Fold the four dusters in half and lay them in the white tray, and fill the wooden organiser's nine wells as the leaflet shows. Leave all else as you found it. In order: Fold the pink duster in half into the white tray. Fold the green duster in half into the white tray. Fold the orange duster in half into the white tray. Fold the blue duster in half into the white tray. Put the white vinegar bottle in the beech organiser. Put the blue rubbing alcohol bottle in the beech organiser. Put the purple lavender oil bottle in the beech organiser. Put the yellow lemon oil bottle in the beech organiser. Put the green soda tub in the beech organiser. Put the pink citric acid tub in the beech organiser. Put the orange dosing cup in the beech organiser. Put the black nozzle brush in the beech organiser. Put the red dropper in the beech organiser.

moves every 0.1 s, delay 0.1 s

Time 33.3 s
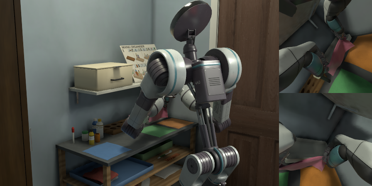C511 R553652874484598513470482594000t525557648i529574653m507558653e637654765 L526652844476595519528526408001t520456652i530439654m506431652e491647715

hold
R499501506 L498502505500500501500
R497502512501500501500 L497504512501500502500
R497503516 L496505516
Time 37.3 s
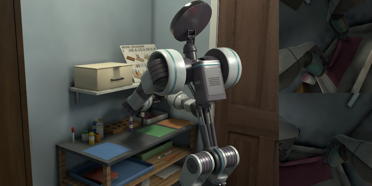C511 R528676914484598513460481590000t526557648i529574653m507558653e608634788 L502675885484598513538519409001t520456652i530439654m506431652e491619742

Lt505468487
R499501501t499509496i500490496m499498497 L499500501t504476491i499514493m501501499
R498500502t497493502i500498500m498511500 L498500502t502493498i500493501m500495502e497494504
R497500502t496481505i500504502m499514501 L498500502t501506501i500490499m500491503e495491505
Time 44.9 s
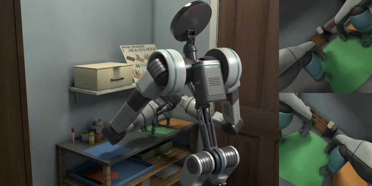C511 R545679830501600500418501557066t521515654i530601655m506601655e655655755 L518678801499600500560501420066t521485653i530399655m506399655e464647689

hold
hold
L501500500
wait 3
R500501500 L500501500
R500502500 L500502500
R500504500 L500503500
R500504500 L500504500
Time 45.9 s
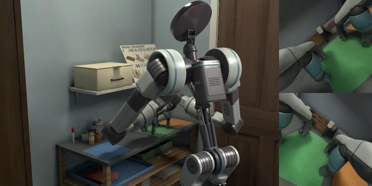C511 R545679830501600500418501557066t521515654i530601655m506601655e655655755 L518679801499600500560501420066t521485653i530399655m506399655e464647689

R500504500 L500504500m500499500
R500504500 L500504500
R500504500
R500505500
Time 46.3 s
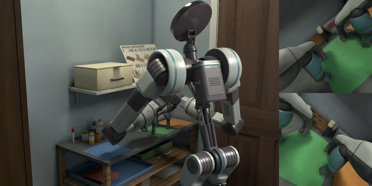C511 R545681830501600500418501557066t521515654i530601655m506601655e656656754 L518679801499600501560501420066t521485653i530399655m506399654e464647689

hold
Lt501500500m500499500
Rt501499499
Ri500500499
hold
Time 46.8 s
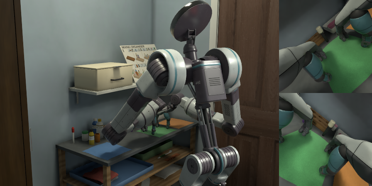C511 R545681830500600500418500557066t521515653i530601655m506601654e656656754 L518679801499600500560501420066t521485653i530398655m506399654e465647689

Lt501501500i499501500
hold
Rt500504500i500496500m500497500 Lt501497500i500504500m500503501
R500503500t500506501i500495501m500495501 L500503500t501495500i500505500m500504500
R500503500499500500500i500495501 Lm500505500
Rt500505500i500495500m501500500 Lt500495500i500505500
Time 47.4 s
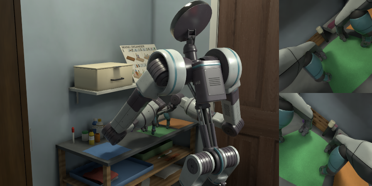C511 R545681830500600500418500557061t521517653i530597655m505600655e656656754 L518679801499600501560501420063t521484653i530402655m506400654e464647689

R501504500t500504500i500495500m500501500 Li500505500m500505500
Rt500504500i500495500 Li500505500m500505500
R500503501500500500500t500505500i500495500 Lt500495500i500505500m500505500
Ri500494500 Li500505500m500505500
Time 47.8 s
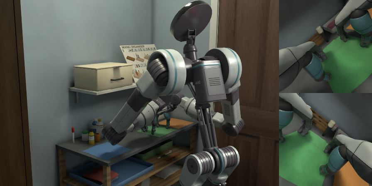C511 R545681830500600500418500557059t521518654i530594655m506601655e656656754 L518679801499600501560501420058t521482653i530403655m506405654e464647689

Rt500505500i500494500 Lt500495500i500501500m500505500
Rt500505500i500493500 Lt500495500m500505500
Rt500505500i500498500 Lt500495500m500505500
Rt500505500i500498499 Lt500494500m500505500
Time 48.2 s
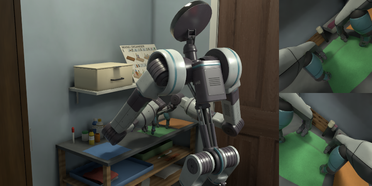C511 R545681830499600500418499557055t521521654i530591656m506601655e656656753 L518679801499600501560501420053t521481654i530403655m506411654e464647689

R501504500t500505500 Lm500505500
Rt500506499 Lt501499500m500505500
Li500501500m500505500
Rt500506500 Lm500505500
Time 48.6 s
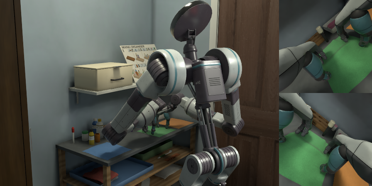C511 R545681830500600500418500557052t521524654i530589655m506601655e656656753 L518679801499600500560501420050t521480654i530403655m506417655e465647689

R500503501 Lm500505500
Rt500505500 Lm500505500
Rt500506499 Lm500505500
Rt500507499 Lm500506500
Lt500496499i500502499m500501499
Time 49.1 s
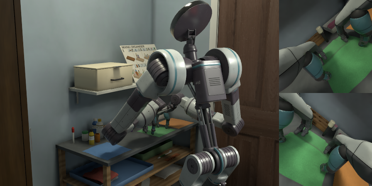C511 R545681830500600500418500557049t521526654i530589654m506601655e656656754 L518679801499600501560501420047t521480654i530404655m506423655e464647689

Lt501483497i500510498m500505497
Lt502471494i500518497m500509496
Lt503463490i500521495m500511495
Lt503472492i500518496m501511497
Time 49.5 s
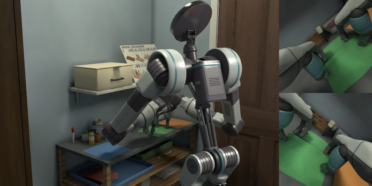C511 R545681830500600500418500557047t521528653i530589654m506601655e656656754 L518679801499600500560501420025t522466651i530414653m506428652e465647689

R500504501 L499502501i500512497m501509498
L500503500t501491497i500509498m500508499
L500504500t501488496i499511497m500510498
R500503501 Lt501487496i499512497m500510498
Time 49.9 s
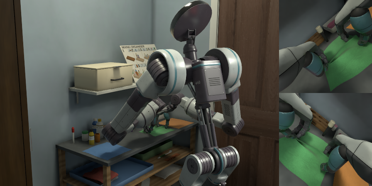C511 R545681830500600500418500557047t521528653i530589654m506601655e656656754 L518679801499600501560501420000t524446647i530427651m506437651e465647689

Rt500501500m500499500 Lt501485494i499513496m501511497
R500504501t501513497i500492498m500495499 Lt501484493i500515495m501511496
Rt502526493i500484496m500491498 Lt501483493i500516495m501511496
Rt504535489i500479495m500488498 Lt501482492i500516494
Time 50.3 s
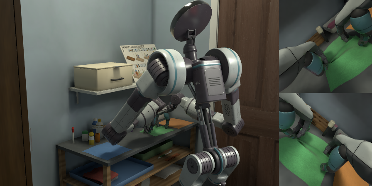C511 R545681830500600500418500557045t521529653i530587654m506600654e656656754 L518679801499600501560501420000t524445648i529427652m505441652e465647689

R500502500t503525491i500484496m500488498 L501504499t501482492i500517494m502506497
R500502500i500489497m500490498 Lt501481492
Rt501509498i500490497m500492499 L500503499
R500503501t501510497i499488496m500494499 Li499518493
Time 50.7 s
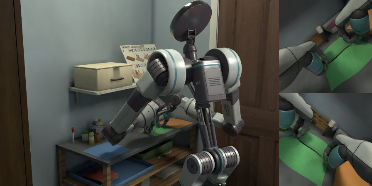C511 R545681830500600500418500557000t523558645i530571651m506586652e656656753 L518679801499600501560501420000t524444648i531427653m506446651e464647689

Rt502511496i499487496m500495500 L500504500t501482492i498519493
Rt502513495i499486496m500495500
R500501501t499484507i500507503m500504503 L500500500500500500500t501482491
Rt499488507i500504503m500502503 Lt501482491i500520492
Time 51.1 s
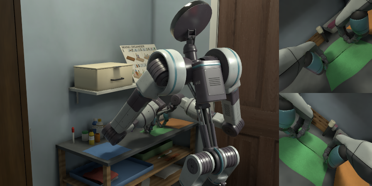C511 R545681830499600500418499557000t522558646i529570652m506579651e656656753 L518679801499600501560501420000t524443648i529427654m506446651e465647689

Rt499491505i500501502m500499502 L499502501
Rt500499502
Rt500501501i500497500m500496500
Ri501497501m500495500 Lt502485493
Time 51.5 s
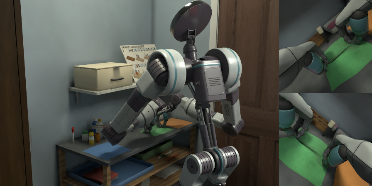C511 R545681830500600500418499557005t522550652i529571654m506580654e656656753 L518678801499600501560501420000t523439647i531430653m506449649e464647689

Rt500502500i500496500m500495500
Rt500503500i500495500m500495500
R500503500i500494500m500495500
Rt500503500i500499500m500495500
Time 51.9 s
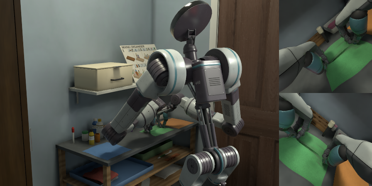C511 R545681830499600500418499557000t522551653i530568655m506574654e656656753 L518679801499600501560501420000t523439647i531429654m506449649e464647689

Rt500504500i500500499m500495500
Ri500501499m500494500
R501504500i500502499m500494499
R501504500t501506498i500495498m500497498
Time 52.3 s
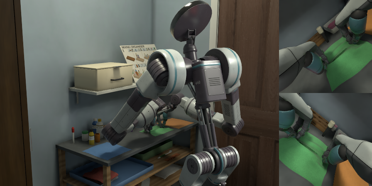C511 R545681830499600500418499557000t521551654i530565656m505570656e656656754 L518679801499600501560501420000t523439647i531429654m506449649e464647689

Rt502520493i499483494m501492496
Rt504530486i499475490m501489494
R501503500t505535483i498472487m501489495
hold
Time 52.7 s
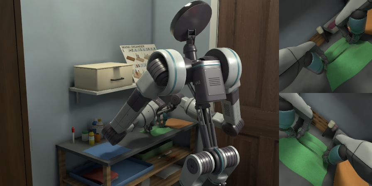C511 R545681830499600500418499557000t519554653i529564655m506566654e656656753 L518679801499600501560501420000t523439647i531429654m506449649e464647689

hold
hold
R501504500
hold
hold
Rt507533484
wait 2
R501501500 L500500500
R501498500 L500498500
R501497501 L500496501
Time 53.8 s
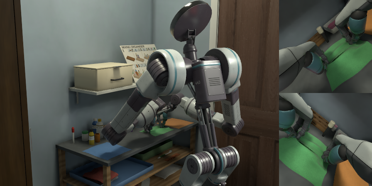C511 R545680830500600500418499557000t519556653i531563655m506565653e656656753 L518678801499600501560501420000t523439647i531429654m506449649e464647689

R501495501 L500494501
R500493500 L501492500
R500491499 L500492499
R500492500 L500492500
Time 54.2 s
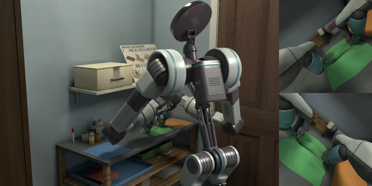C511 R545678830500600500418500557000t519556653i531563655m506564653e656655754 L518675801499600501560501420000t523439647i531429654m506449649e464647690

R500495500
hold
L500500500
Rt502496501i498501500m500504502 Lt502486493i498517493m500497500
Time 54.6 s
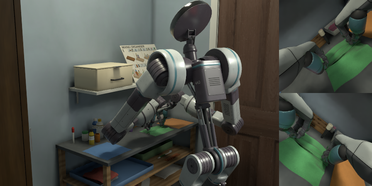C511 R545676830500600500418500557000t519556653i531563655m506564653e656655755 L518674801499600501560501420000t523439647i531429654m506449649e464647690

R500500500 L500500500t501493496i499513495m500495501
Ri499500499m500503501 Lt500500499i499508497m500494502
Rt503505498i500495498m500499499 Lt499507502i500503499m500493504
Rt503509496i500493497m500497498 Lt498513504i499498501m499491505
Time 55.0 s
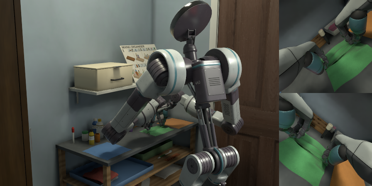C511 R545676830500600500418500557000t519552653i530565655m506567655e656655755 L518674801499600501560501420000t524440647i531428654m507446649e464647690

Lt497517505i500497502m499490505
Rt502503499i500497499m500499500 Lt497512504i500501501
Rt502500500i500499500m500500501 Lt498508502i500499500m500489501
R501500499t502494501i500506501m500506501 Lt499507501i500496500m500488500
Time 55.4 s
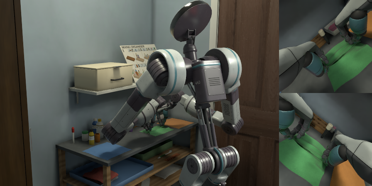C511 R545676830500600500418500557000t519553652i531565655m506566654e656655755 L518674801499600501560501420004t521455652i531427655m506436654e464647690

R502499497t501480502i501518502m500518502 L499499501t500509501i500492500m500487500
R503499496t502473501i500527500m500522500 L499499502t500510501i500491500m500488500
R503499497t501475500m500515499 L500499502t501510500i499490499m500489500
R502499498i499513498m500512499 L500499501t501511500i499490500m500489500
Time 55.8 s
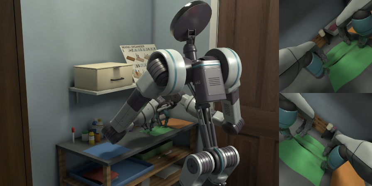C511 R546675829500600500418500557035t521531654i531586656m506586655e657655755 L518673802499600501560501420027t521466653i531418655m506419654e464646691

Rt500494499m500507500 Lt500511500i500489500m500489500
R500500500 Li500493500m500492500
L500501500t500504500
hold
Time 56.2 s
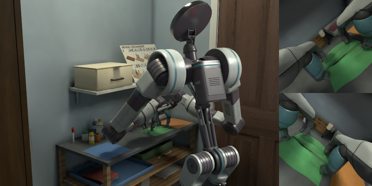C511 R546675829500600500418500557052t521522653i530594654m506594655e657655755 L517673802499600501560501420051t521477653i530407655m506407654e464646691

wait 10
R500504500 L500504500
R500508500 L500508500
R500510500 L500510500
R500508500 L500508500
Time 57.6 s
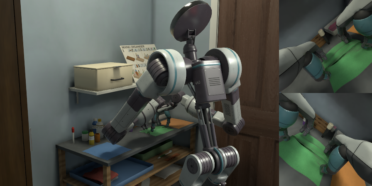C511 R546677829500600500418500557052t521522653i530594654m506594655e657655754 L518675802499600501560501420052t521478653i530406655m506406654e465647690

R500506500 L500505500
hold
hold
hold
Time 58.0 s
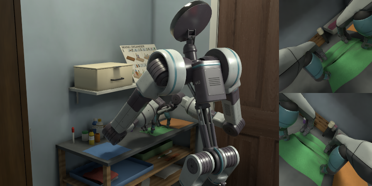C511 R546679829500600500418500557052t521522653i530594654m506594655e657655753 L517677802499600501560501420052t521478653i530406655m506406654e465647690

L500501499
R500502500 L500502499
R500503500 L500503500
R500504500 L500504501
R500504500 L500504500
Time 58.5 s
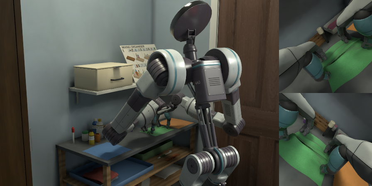C511 R546680829500600500418500557052t521522653i530594654m506594655e657656753 L517678802499600501560501420052t521478653i530406655m506406654e465648689

R500504500 L500503500
R500503500 L500503500
R500504500i499500500 L500503500
L500503500t500500501
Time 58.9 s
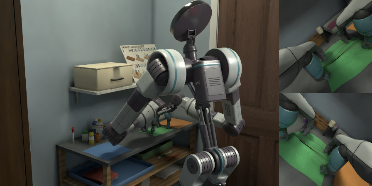C511 R546681829500600500418500557052t521521653i530594654m506594654e657656753 L517679802499600501560501420052t521478653i530406655m506406654e465648689

Rt501501501
L500504500499500500500
hold
R500504500 Lt501502500
Rt501500500
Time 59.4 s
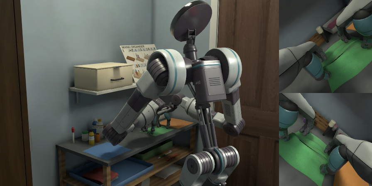C511 R546681829500600500418500557052t521522653i529594654m506594654e657656753 L518679802500600500560500420051t521477653i530406655m506406654e465648689

Lm500500501
Rt501496500i500503500m500504500 Lt501506500i500497500m500497501
R500503500t501492500i501508500m501508500 L500503500t501510500i500492499m501492500
Rt501486500i501512500m501513500 Lt501515500i500489499m501487500
Rt502481500i500512500m500517500 Lt501520500i500489500m500482500
Rt501478499i500510500m500519499 Lt501522499i500490501m500480500
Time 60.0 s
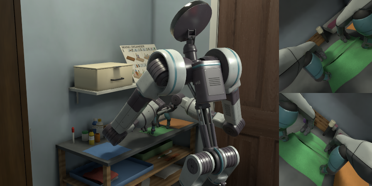C511 R546681829500600500418500557063t521518653i530602654m506601654e657656753 L518679802499600500560501420063t522483653i530398654m506400654e465648689

Rt501478498i500509500m500520499 Lt500522498i500491501m500479500
Rt500480497i500509500m500520499 L499502501t500515498i500488500m500478499
Rt500483497i500511500m500518499 Lt499505500i500486499m500479498
R499503501t499493500i500511500m500514499 L498503501t499500501i500489499m499482498
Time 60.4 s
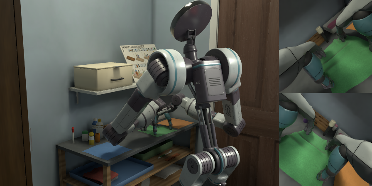C511 R546681828500600500418500557108t522491652i530615655m506624653e658656752 L518679801499600501560501420107t522509652i530385655m506378654e466648689

Rt499504502i500512498m500508499 Li500495500
R500503500t499508503m500493501 L500502500t500498501m500504501
Rt500509502i500504499m500494502 L500503501m500512502
Rt500513503i500494502m500494502 Lm500512502
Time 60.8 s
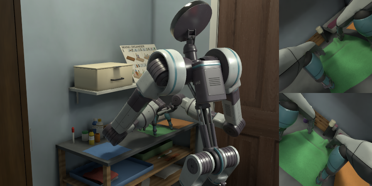C511 R546681829500600500418499557119t521485652i530628654m506635652e658656752 L518679802499600500560501420119t522509653i530375655m506363652e465648689

R500504500t500517503i500489503m500494502 Lt500494501i500502500m500503501
Rt500518503i500488502m500493501 L500504500t500490502i500504501m500502501
Rt500514502m500493501 Lt500489502i500505501
Rt501510502i500496501 Lt500493501i500504501
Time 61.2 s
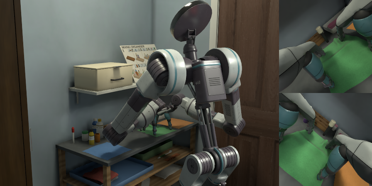C511 R546681828500600500418500557109t521496654i530620656m506631654e657656752 L518679802499600501560501420113t522507653i530376655m506371654e466648689

R499504501t501507501i500499500 Lt500495501i500502500
Rt501504501i500501500m500497501 L499504501t500497501
Rt501502500i500502499m500499500 L499503501m500502501
R500504501t501500500i500503499 Lt500498500i500499500
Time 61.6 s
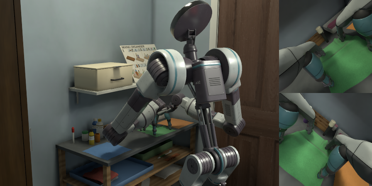C511 R546681828500600500418500557104t521498654i530617656m506628654e657656753 L518679802499600501560501420110t521505654i530378655m506371654e466648689

Ri500503499 Li500499500
R500503501 Lt500497500i500501500
Rt500499500 Li500501500
Lt500498500
